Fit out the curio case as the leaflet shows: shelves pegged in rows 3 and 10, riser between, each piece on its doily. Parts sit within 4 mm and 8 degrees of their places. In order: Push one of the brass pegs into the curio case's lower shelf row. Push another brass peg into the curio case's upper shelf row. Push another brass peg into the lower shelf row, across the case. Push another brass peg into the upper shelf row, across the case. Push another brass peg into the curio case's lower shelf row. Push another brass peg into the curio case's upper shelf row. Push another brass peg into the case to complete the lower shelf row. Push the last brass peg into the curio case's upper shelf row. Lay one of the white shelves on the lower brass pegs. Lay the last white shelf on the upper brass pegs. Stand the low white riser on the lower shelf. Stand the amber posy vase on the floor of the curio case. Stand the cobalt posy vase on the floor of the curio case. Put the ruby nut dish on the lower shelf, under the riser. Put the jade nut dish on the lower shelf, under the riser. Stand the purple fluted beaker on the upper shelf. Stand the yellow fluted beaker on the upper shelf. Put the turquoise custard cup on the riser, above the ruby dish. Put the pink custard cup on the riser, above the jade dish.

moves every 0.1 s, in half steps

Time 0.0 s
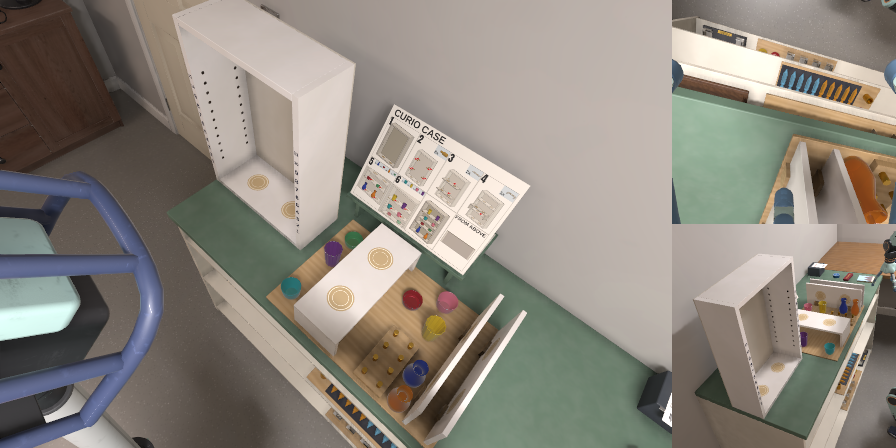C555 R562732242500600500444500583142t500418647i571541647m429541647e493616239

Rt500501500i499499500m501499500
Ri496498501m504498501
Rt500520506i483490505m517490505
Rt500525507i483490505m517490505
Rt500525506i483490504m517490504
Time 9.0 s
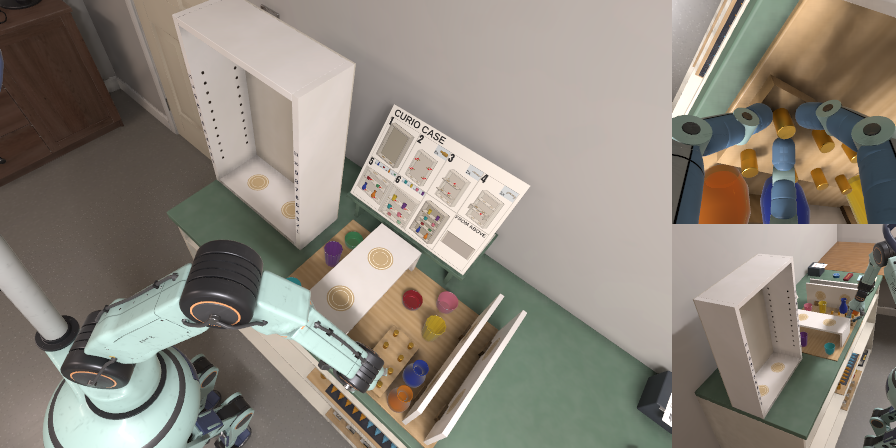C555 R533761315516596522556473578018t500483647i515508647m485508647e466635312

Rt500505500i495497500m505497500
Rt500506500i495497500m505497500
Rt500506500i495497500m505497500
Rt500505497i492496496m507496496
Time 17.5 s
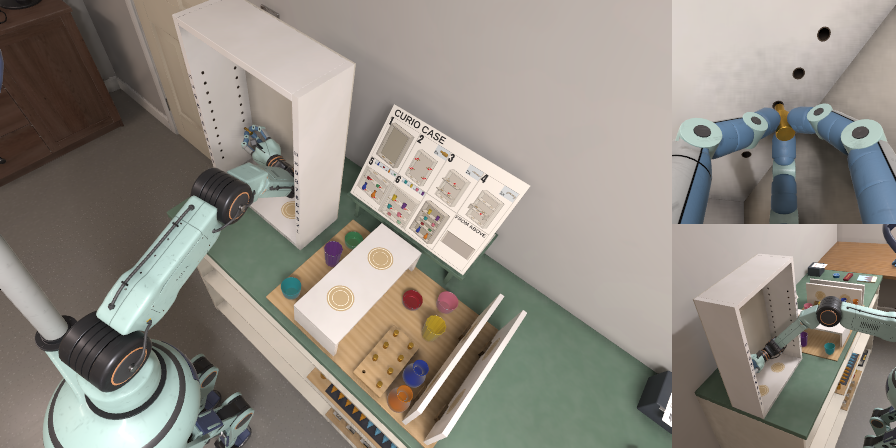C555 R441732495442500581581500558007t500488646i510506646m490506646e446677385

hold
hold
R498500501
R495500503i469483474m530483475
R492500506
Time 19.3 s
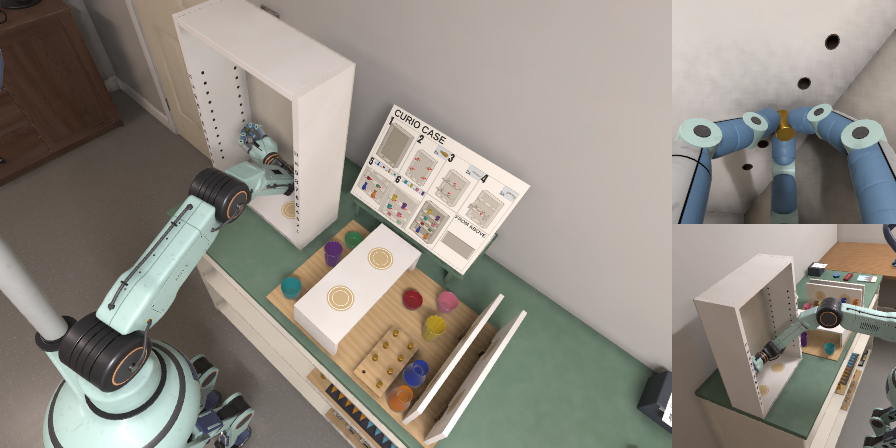C555 R439732498442500581581500558007t500488646i510506646m490506646e444677386

hold
hold
hold
R499502503t500519489i474486480m525486481
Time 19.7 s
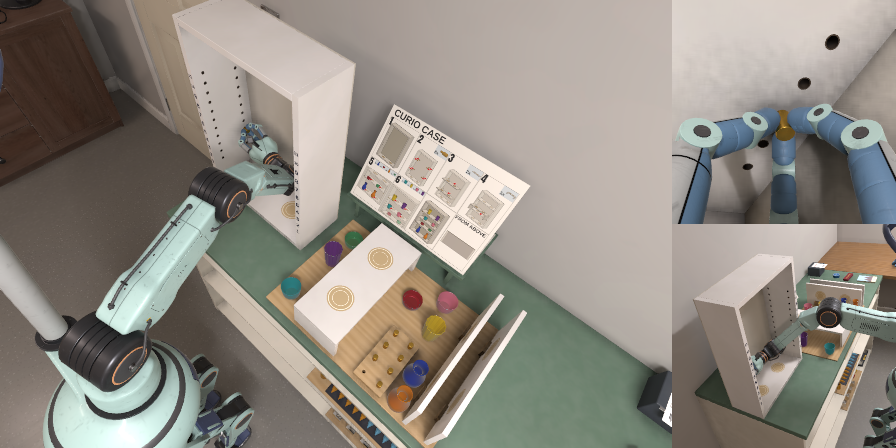C555 R439732498442500581581500558007t500488646i510506646m490505646e444677386

R496502505t500507496i489494494m510494494
R492502506t500499500i501500500m499500500
R493502508t500497500i502501500m498501500
Rt500495500i503502500m496502500
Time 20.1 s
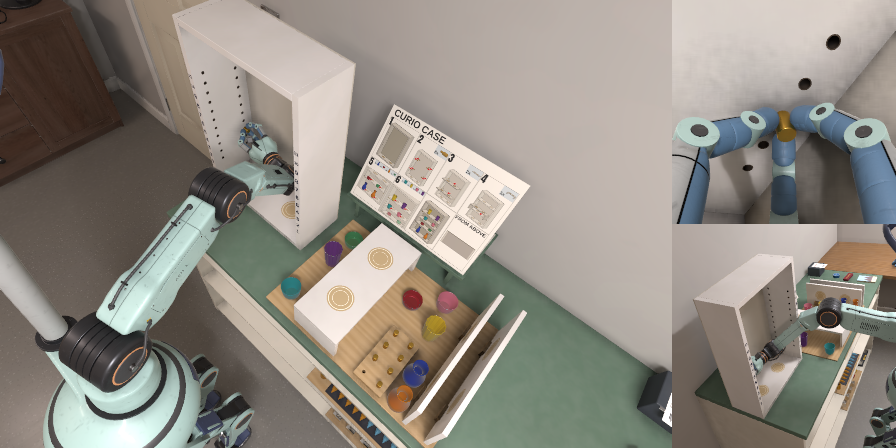C555 R438732498442500581581500558011t500487645i513507647m488507646e444677386

Rt500492501i505503500m494503500
Rt500491502i505503500m495503500
Rt500490503i503502500
R495500503t500489504
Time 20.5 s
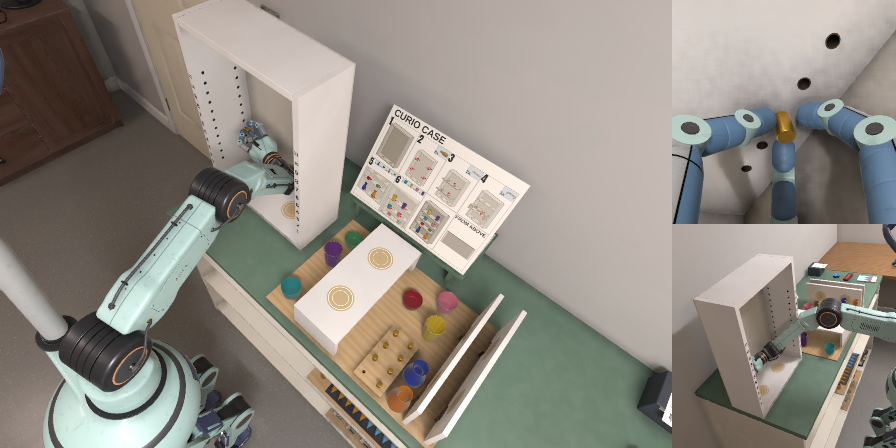C555 R438732498442500581581500558021t500484644i517510647m483510646e444678387

Rt500488504
Rt500488504
Rt500487505
R494500501
R502500490t500487505
R508500476t500487505
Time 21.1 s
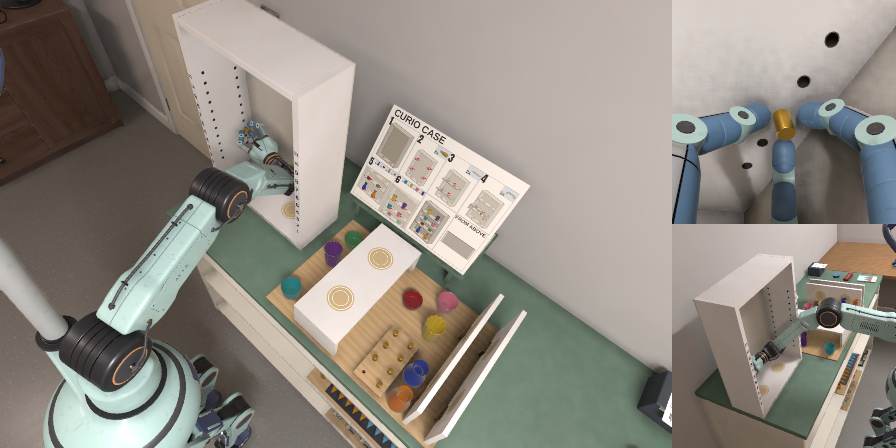C555 R439732497442500581581500558026t500477647i517510647m482510646e445677386

R508498453
R502500429t500505499
R482500412t500510497
R460500404
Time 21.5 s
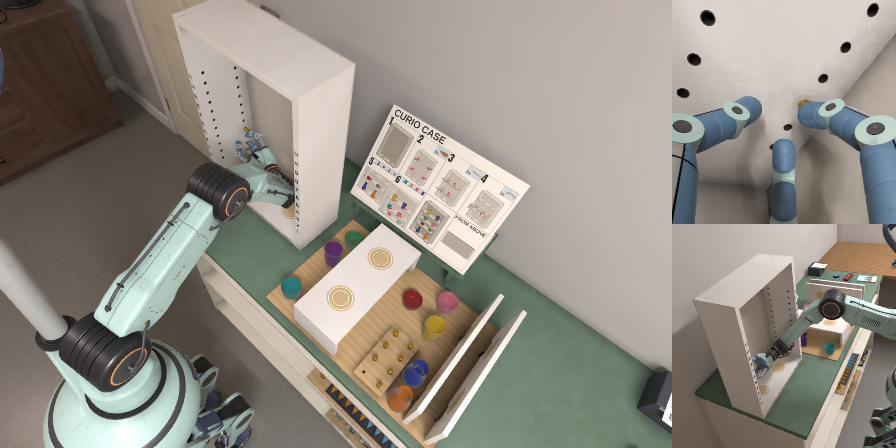C555 R438732483442500582582500558027t500475648i517510647m482510646e446667381

R440498400
R432500398t500502499
R446500398498498496500
R467500400499496494500t500501500
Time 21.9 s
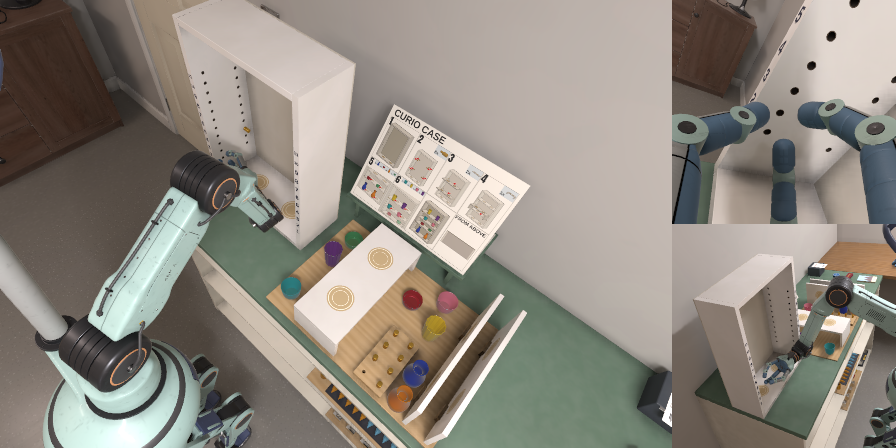C555 R426732461443501582582499557024t500480646i517510647m482510646e443653375

R505500403496494488500
R540500406494494483500
R566498406492496479500
R580498406490496476500
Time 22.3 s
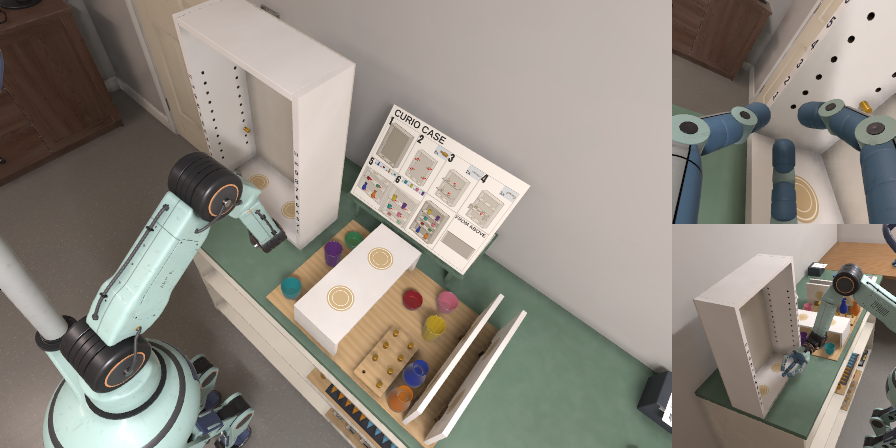C555 R432732440441511580580492559024t500480647i517510647m482510646e448645364

R588500404489496474500
R587500406487496475500
R586500409486496473500
R586498409486498473500
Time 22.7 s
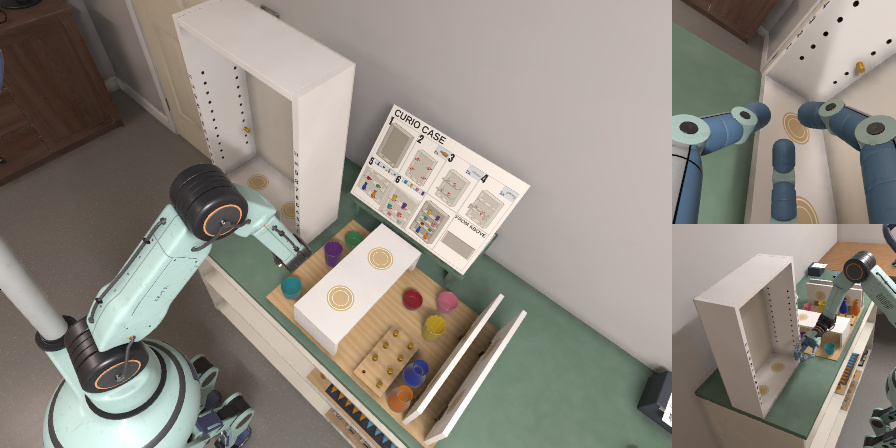C555 R451732420443528577576482562024t500480647i517510647m482510646e453637349

R587498406485500471500
R587498406483500471500
R587500406481500472500
R587500406481500472500
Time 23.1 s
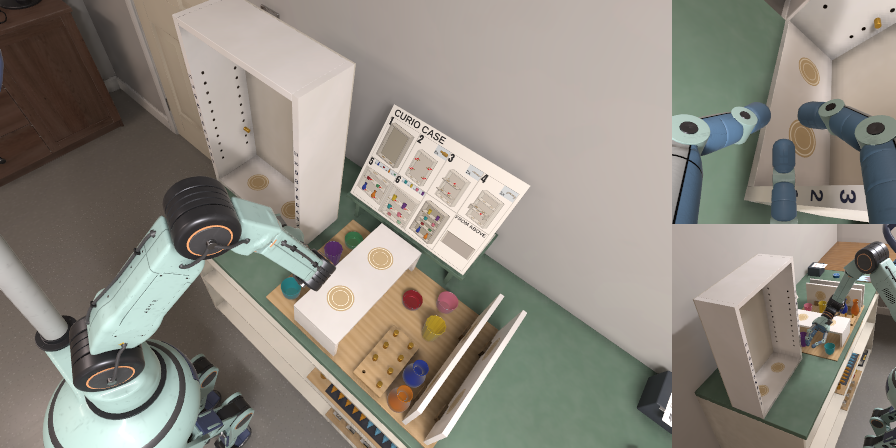C555 R468732402450545574573475564024t500480647i517510647m482510646e454631337

R589500405481502472500
R585498407480502470500
R585498407478502471500
R587498406477504472500
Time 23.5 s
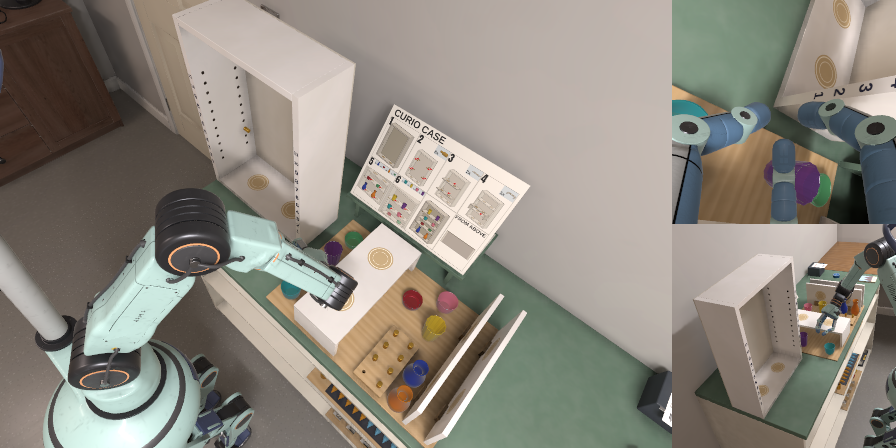C555 R489733379465566566566468568024t500480647i517510647m482510646e453627328

R587500406477504472500
R586500409477504472500
R585498407474504471500
R587498406474506471500
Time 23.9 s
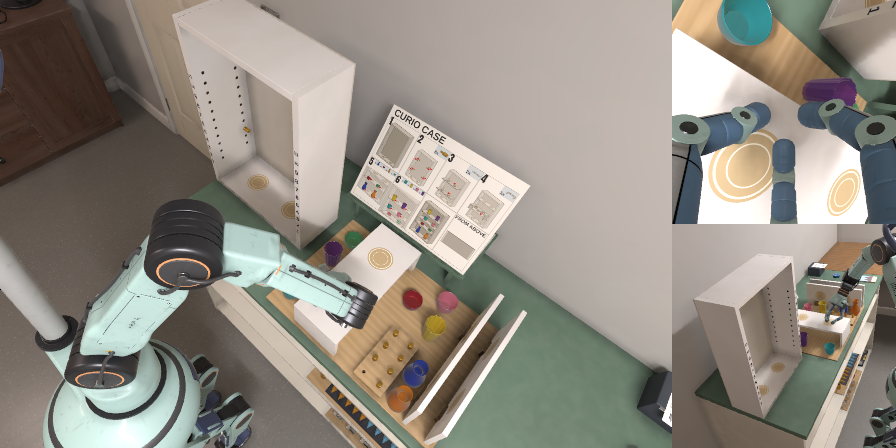C555 R508733359482582554562466571024t500480647i517510647m482510646e453626321

R586500409472506472500
R587500406472506472500
R584500410472506472500
R583502411470506472500
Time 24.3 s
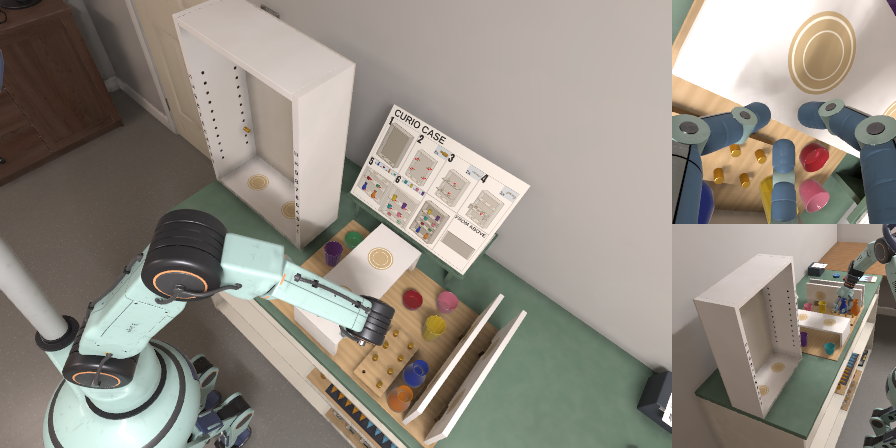C555 R527734339502593538558468575024t500480647i517510647m482510646e454626317

R569516424475506477500
R557532440479506481500
R538552460487504488500
R520566481492502493500
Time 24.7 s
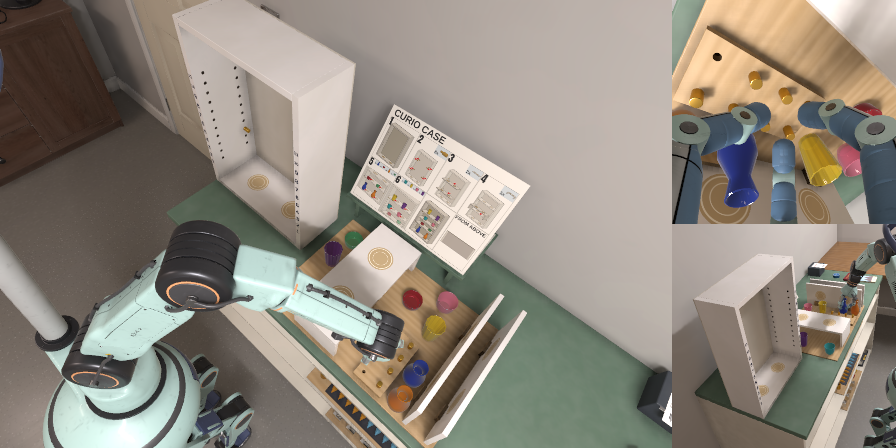C555 R539740325514596524556472578024t500480647i517510647m482510646e460630315

R510566493
R504556498
R499534498
R499514498
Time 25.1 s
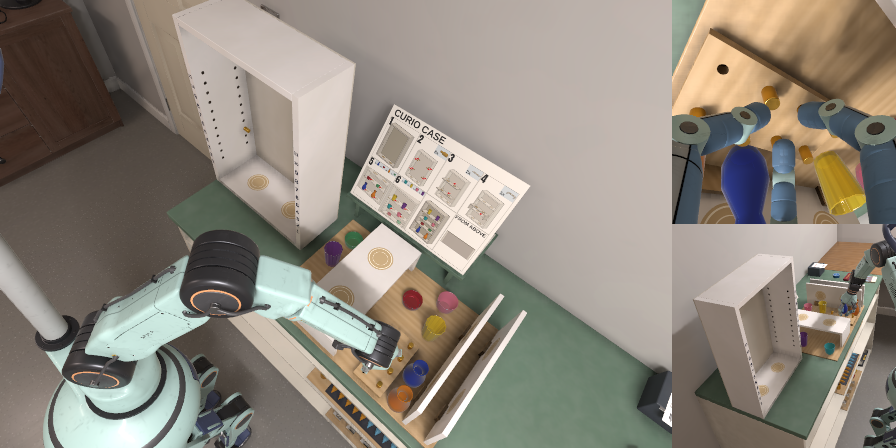C555 R540752324516596522556472578024t500480647i517510647m482510646e465635315

hold
hold
R502512499
R502526499
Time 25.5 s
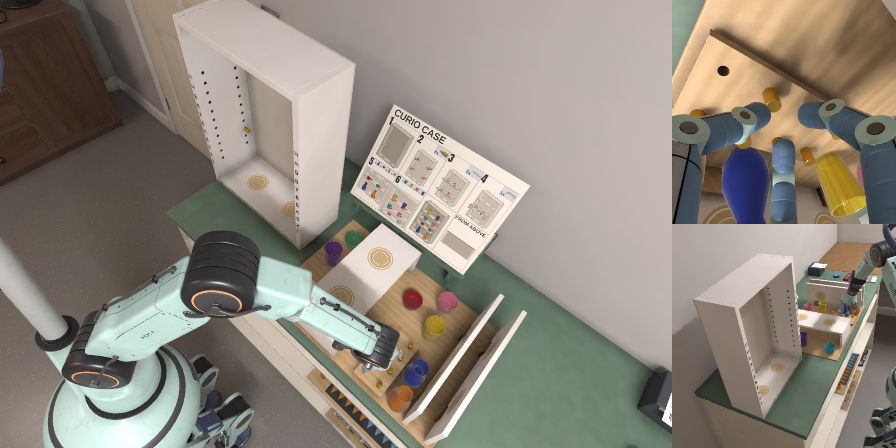C555 R540753324516596522556472578024t500480647i517510647m482510646e466635315

R501530497
R501530497500502500500
R502524499
R500520500
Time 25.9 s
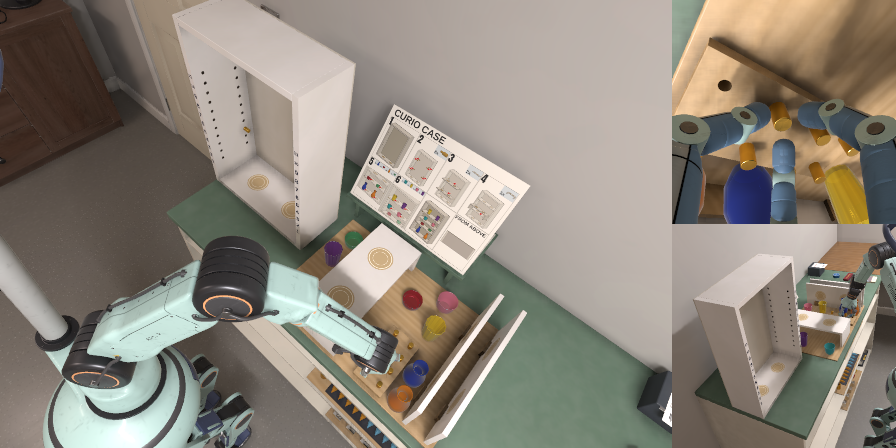C555 R541760324516596522557472578024t500480647i517510647m482510646e469638315

hold
R500504500
R500502500
hold
Rt500504500i496497500m504498500
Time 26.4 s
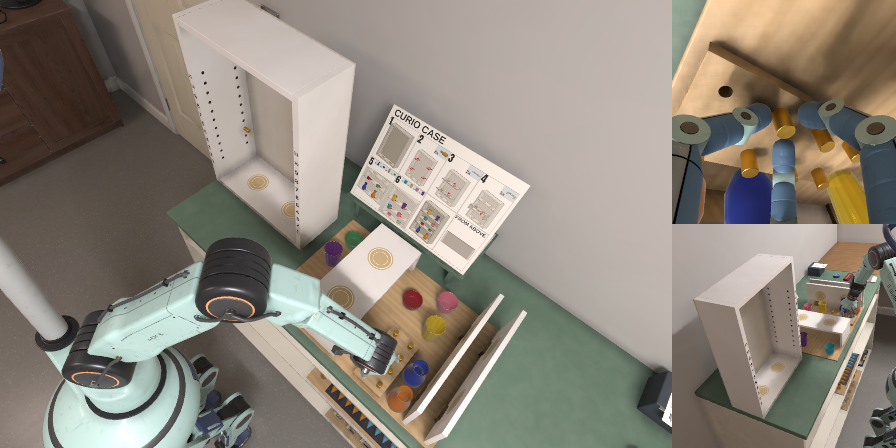C555 R541761324516596522557473578023t500481646i517510647m482510646e469639315

hold
Rt500504500i496497500
Rt500504500i495498500m504498500
Rt500504500i495498500m504498500
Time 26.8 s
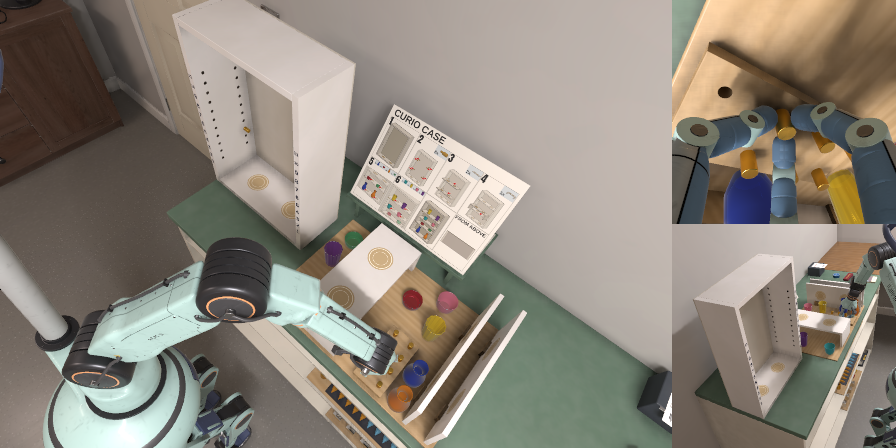C555 R541761324516596522557472578014t500486646i513507647m486508646e469639315

Rt500499500i497499500m504498500
Rt500501500i498499499m501499500
Rt500511495i486492492m512493493
Rt500521488i475486481m523487483
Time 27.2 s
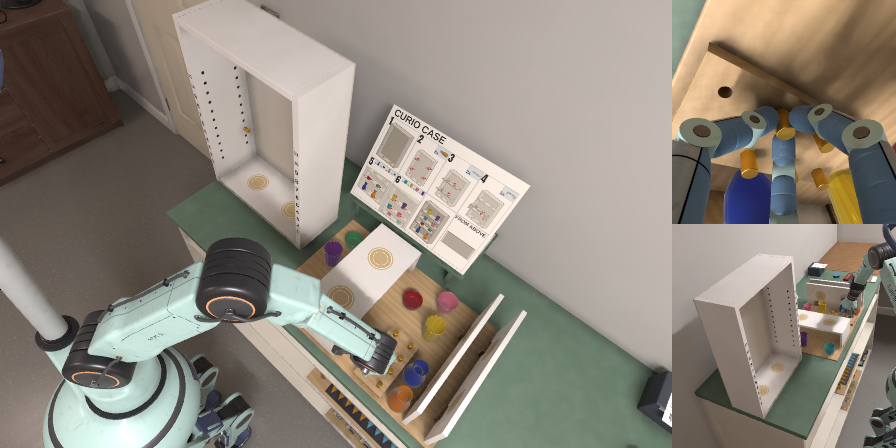C555 R541761324516596522557472578009t500487646i511506647m489506646e469639315

Rt500526483i469482473m530483474
Rt500523486i472483478m527485479
Rt500517490i478487484m521488485
Rt500519489i475485482m524487483
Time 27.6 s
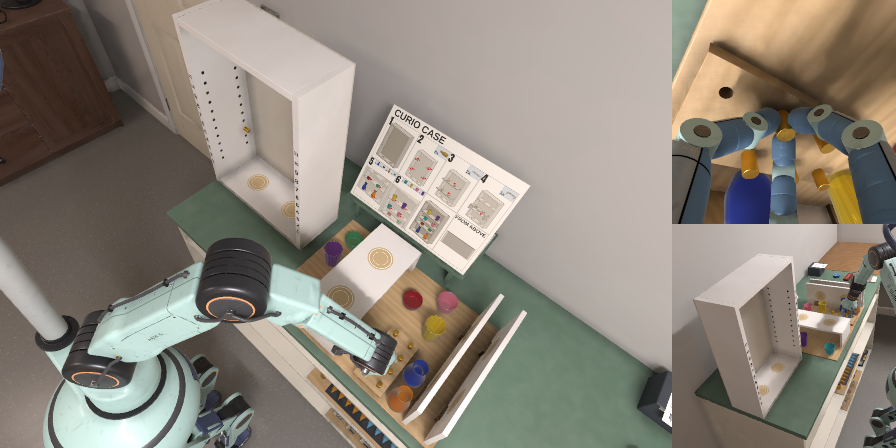C555 R541761324516596522557473578008t500488646i510506646m489506646e469639315

Rt500518489i477486483m523487484
hold
Rt500521488i474484480m525486481
R501498502t500517490i478486484m521488485
R501492502t500518490i477485483m522487484
R500482500t500521488i474484480m525486481
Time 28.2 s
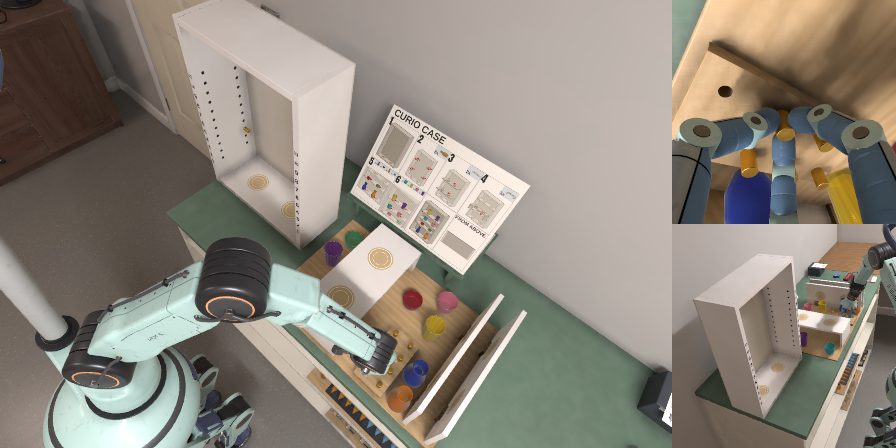C555 R541760324516596522557473578008t500488646i510506646m489506646e469639315

R500466500t500523485i471483476m528485478
R500450500t500524484i470482475m529484476
R498434501t500522486i473483478m526485479
R496422505501500502500t500517491i478486485m521488486
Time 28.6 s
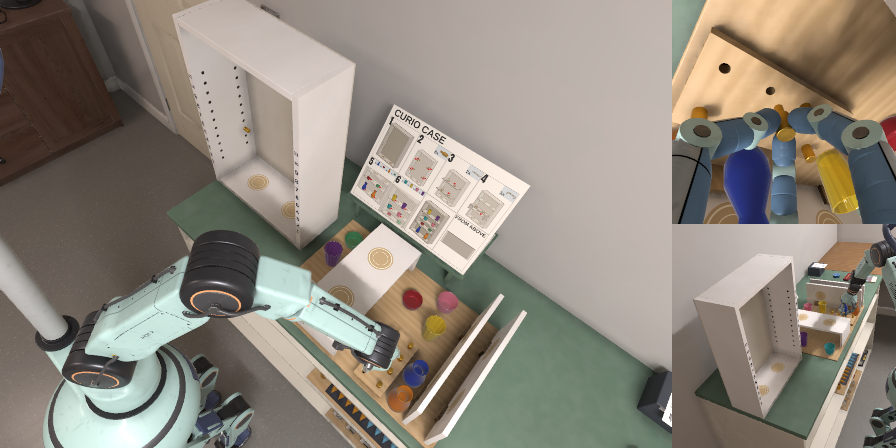C555 R541750324517596522557472578008t500489645i510506646m490506645e464633315

R485420514506500504500i478486484
R472428530510500506500t500519489i475485481m523487483
R456440550515500508500t500522486i473483478m526485480
R438448568520500512500t500525484i470482475m529484477
